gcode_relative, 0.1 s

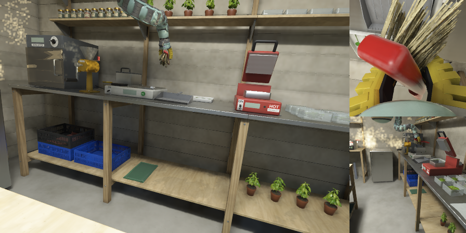R 531 -144 1157, 40 -7 -91, -22 96 -17, 33. Camera -649 -575 1008, 94 27 -20, 29 -95 8

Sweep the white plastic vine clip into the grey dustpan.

G91 G1 X7.6 Y14.2 Z-16.4 A-0.3 B-1.4 C0.9 S0.0
